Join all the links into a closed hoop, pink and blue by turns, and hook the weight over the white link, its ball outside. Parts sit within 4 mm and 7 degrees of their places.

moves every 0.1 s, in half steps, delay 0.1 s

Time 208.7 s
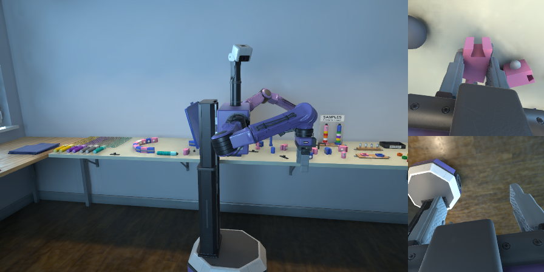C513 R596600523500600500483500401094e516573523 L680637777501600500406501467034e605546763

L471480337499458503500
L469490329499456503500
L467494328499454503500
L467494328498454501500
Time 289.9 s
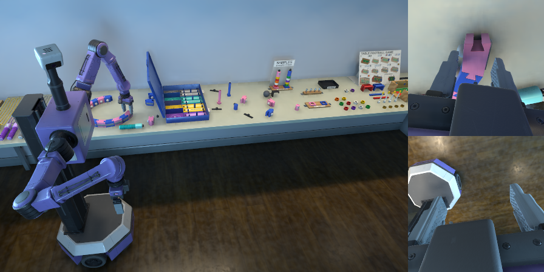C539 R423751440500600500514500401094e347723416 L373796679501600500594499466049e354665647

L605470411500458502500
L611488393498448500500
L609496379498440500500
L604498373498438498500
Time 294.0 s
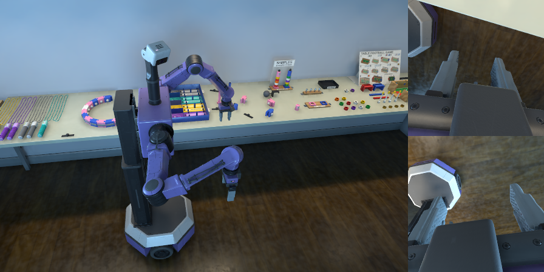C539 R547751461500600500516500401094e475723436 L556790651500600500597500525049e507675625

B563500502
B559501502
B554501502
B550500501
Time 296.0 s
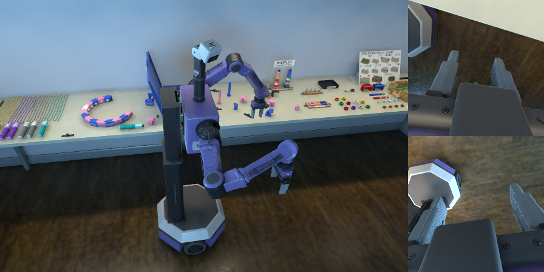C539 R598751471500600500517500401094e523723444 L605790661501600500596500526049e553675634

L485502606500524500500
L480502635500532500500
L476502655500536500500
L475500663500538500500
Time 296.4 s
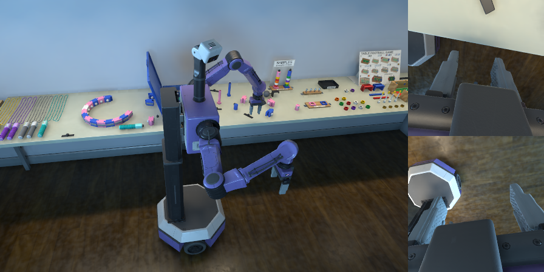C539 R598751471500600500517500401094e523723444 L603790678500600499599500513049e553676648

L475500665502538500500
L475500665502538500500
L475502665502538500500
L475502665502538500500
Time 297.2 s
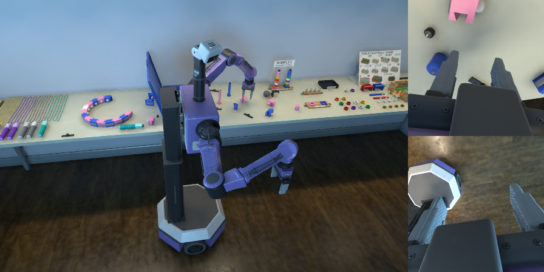C539 R598751471500600500517500401094e523724444 L595790731500600499595500470049e546690682

L490500566
L495498532502508498500
L500498510
hold
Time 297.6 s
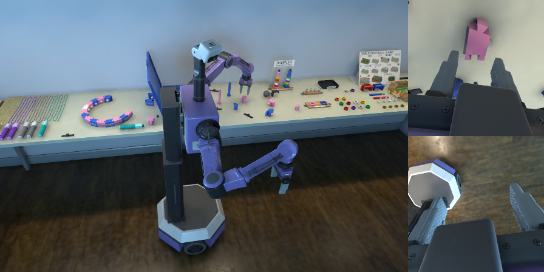C539 R598751471500600500517500401094e523723444 L593791742500600500592499462049e544695687

L500500500500500500500
hold
hold
hold
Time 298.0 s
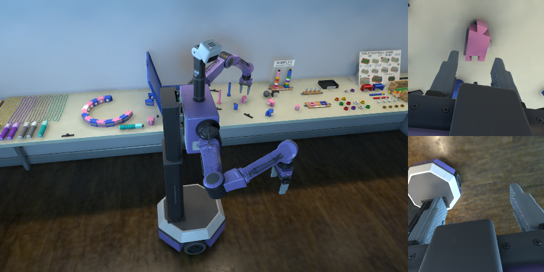C539 R598751471500600500517500401094e523723444 L593791742501600500592499461049e545695687

L504526500
L506550502
L506570502500498500500
L504568504500498500500
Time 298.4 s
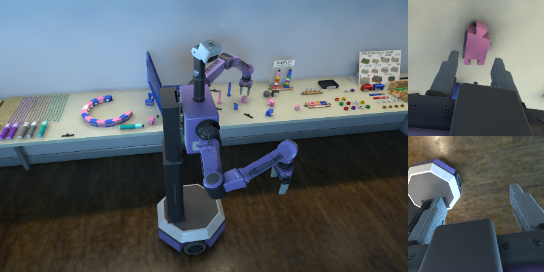C539 R598751471500600500517500401094e523723444 L594797742500600500592500462049e546700688

L502548502
L500524500
hold
hold
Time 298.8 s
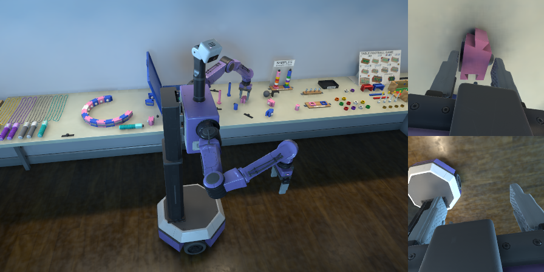C539 R598751471500600500517500401094e523723444 L594803742500600500593500462049e547704688

hold
hold
L500500500500500500460
L500500500500500500460
L500500500500500500465
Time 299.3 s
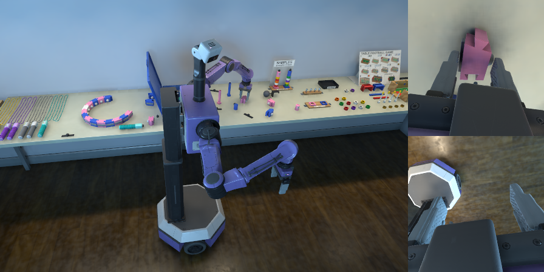C539 R598751471500600500517500401094e523723444 L594803742500600500593500462035e547704688

hold
L500482500
L500450500
L497418482500508500500
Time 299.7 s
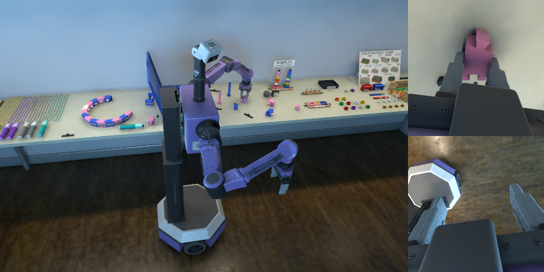C539 R598751471500600500517500401094e523723444 L594800743500600500593499462035e547702688

L488398448500520500500
L479404407500536502500
L472426369500552502500
L465456343500562502500
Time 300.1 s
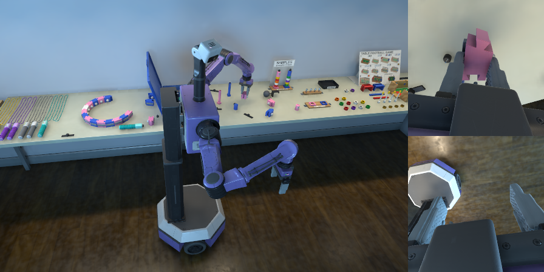C539 R598751471500600500517500401094e523723444 L592785731501600500585499447035e542684681

L463478331500568502500
L461492325498570502500
L461500323498570502500
L463504321498570502500
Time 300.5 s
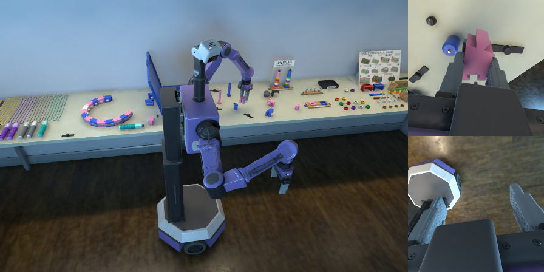C539 R598751471500600500517500401094e523723444 L586783703500600500559500419034e536669669

L463504321498570500500
L463504321498572500500
L463504325498570500500
L465504339498564502500
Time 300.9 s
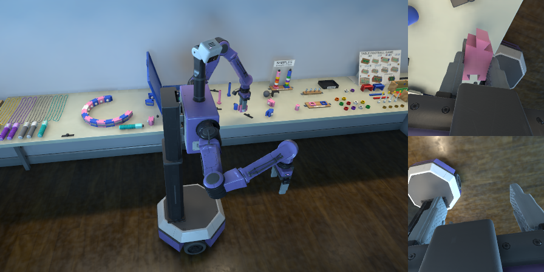C539 R598751471500600500517500401094e523723444 L580783674501600500523500403034e532661658

L470504365498554502500
L477504403498540500500
L486502444
hold
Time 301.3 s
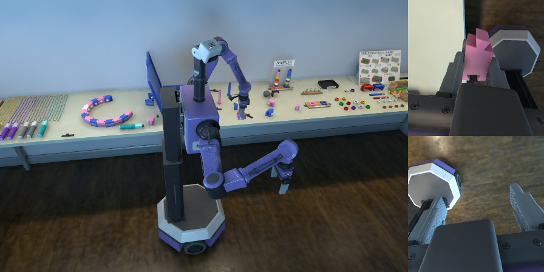C539 R598751471500600500517500401094e523723444 L576784656500600500498500400034e530659651

hold
hold
hold
hold
B497500500
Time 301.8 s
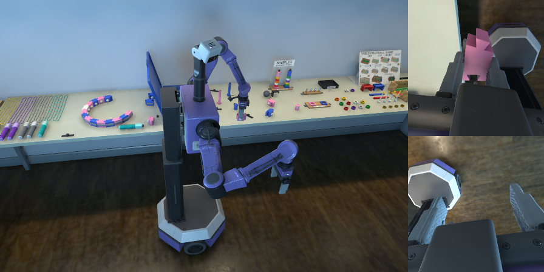C539 R598751471500600500517500401094e523723444 L576784655500600499497499400034e530658651

L500500500 B491500500
B483500500
B476500500
B470500499
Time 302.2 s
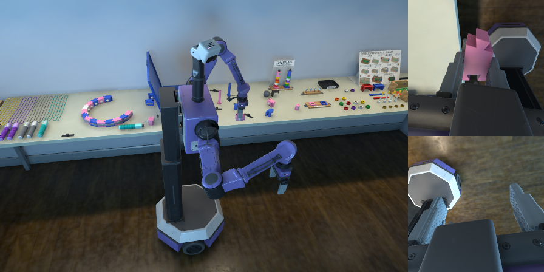C539 R594751470500600500517500402094e517723443 L572784654500600499497499400034e524658650

B464500499
B458500499
B453500500
B447500499
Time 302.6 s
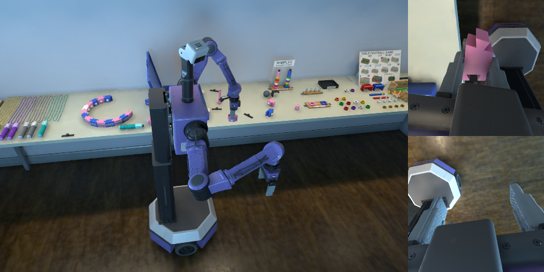C539 R578751467500600500517500401094e500723440 L556784651500600499497499400034e507658647

B442500499
B438500499
B435500500
B432500500
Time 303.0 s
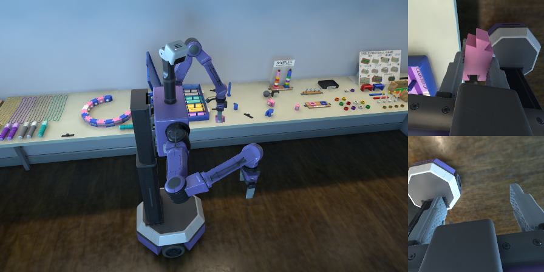C539 R553751463500600500517500401094e475723436 L532784647500600499496499400034e482658642

B429500499
B427500499
B425500499
B425500499
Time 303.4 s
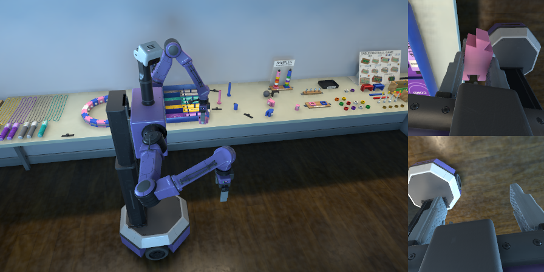C539 R523751457500600500517500401094e444723430 L502784641500600499496499400034e452658637

B425500499
B425500499
B426500499
B429500499
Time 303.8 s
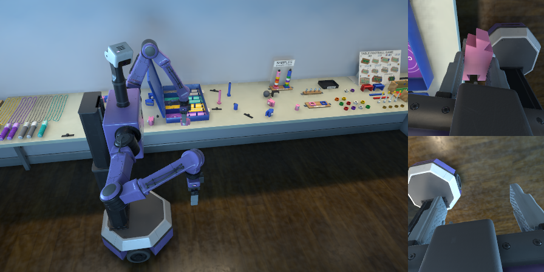C539 R492751452500600500516500401094e413723425 L471784636500600499496499400034e421658632

B432500499
B434500500
B438500500
B442500500
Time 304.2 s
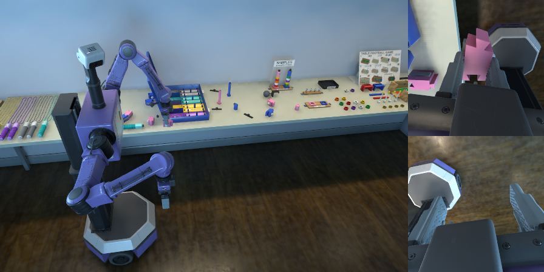C539 R463751447500600500516500401094e385724420 L443784631501600499496499400034e394658627

B447500499
B452500499
B458500499
B464500500
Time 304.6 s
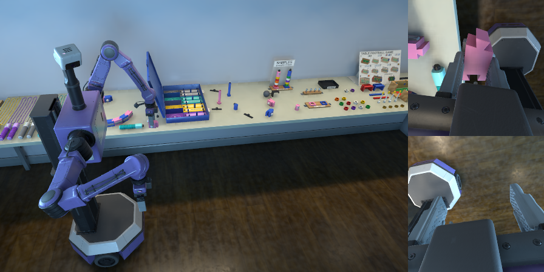C539 R441751443500600500516500401094e364724417 L421784627501600499496500400034e373658624

B470500500
B476500500
B483500500
B490500500
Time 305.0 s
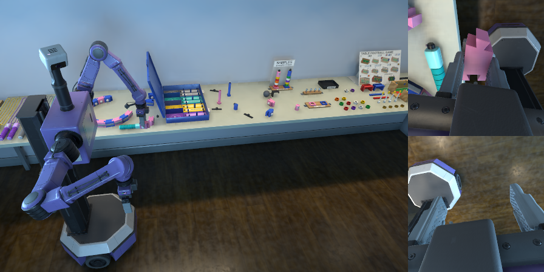C539 R429751441500600500516500401094e354724415 L409784625501600499496500400034e363658622

hold
hold
hold
hold
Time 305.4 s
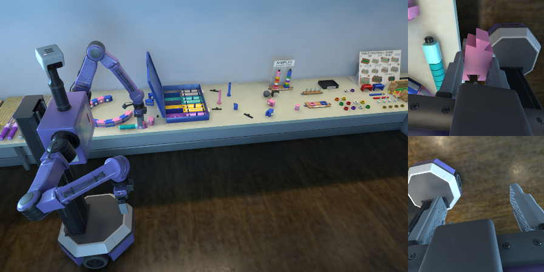C539 R428751441500600500516500401094e353724415 L408784625500600499496499400034e362658622

hold
hold
hold
L487500530
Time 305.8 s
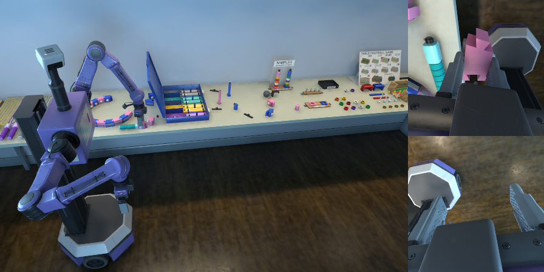C539 R428751441500600500516500401094e353723415 L408784625501600499496499400034e362658622

L470500565
L447500610
L432500638
L421502656
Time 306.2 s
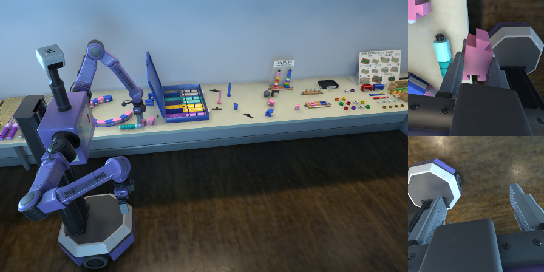C539 R428751441500600500516500401094e353723415 L403784636501600499496499400034e356658631

L415502661
L411502661
L407502659e442512556
L401502657e461512539
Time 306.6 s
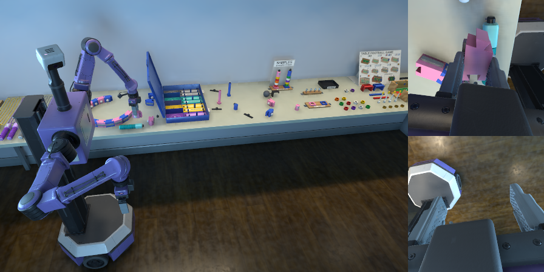C539 R428751441500600500516500401094e353724415 L390784662501600498496498400034e345660644

L396502655e479512529
L392500651e491514526
L390498649e497520530
L386498647e503524536
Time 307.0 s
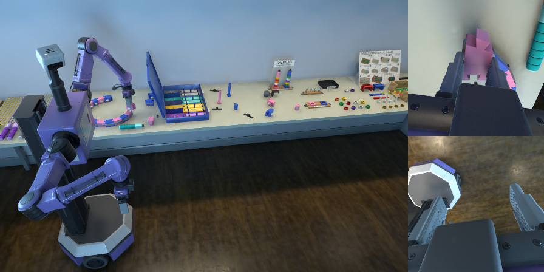C539 R428751441500600500516500401094e353724415 L373784687501600498496498400034e341663649

L384500645e509532542
L382500645e513540548
L380500644e516550554
L380498640e516560560
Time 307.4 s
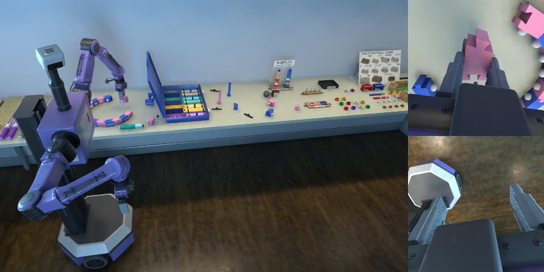C539 R428751441500600500516500401094e353724415 L354785710501600498496498400034e342669657

L382498635e516570562
L397498617e508568558
L419498594
L450496561
